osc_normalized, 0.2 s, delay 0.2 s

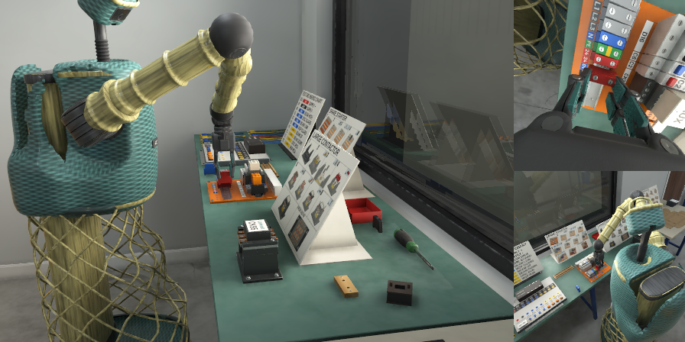R 430 70 84, 0 0 -100, 98 21 0, 36. Base. Camera 671 -1631 565, -7 96 -27, 100 6 -3

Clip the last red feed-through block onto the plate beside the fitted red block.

[-0.005, 0.014, -0.040, 0.000, 0.000, 0.000, 0.54, 0.000, 0.000, 0.000]
